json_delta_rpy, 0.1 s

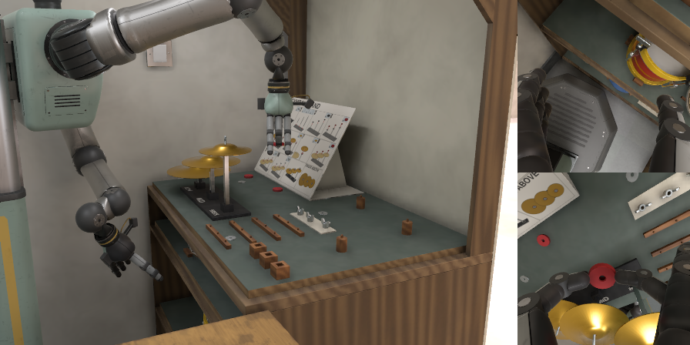R 576 -239 994, 0 0 -100, -57 -82 0, 26, tips 0 -25 129, 23 89 140, 0 19 130, -23 89 140. L 207 -81 650, 53 15 -83, 37 -93 6, 126, tips 0 76 145, 23 -74 147, 0 -74 147, -23 -74 147. Base. Camera -213 -1358 1254, 53 82 -24, 84 -54 -1

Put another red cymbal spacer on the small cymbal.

{"right": {"position": {"x": -13.3, "y": 2.5, "z": 17.2}, "rotation": {"roll": 0.1, "pitch": 0.1, "yaw": -4.1}, "grip": 0.09}}
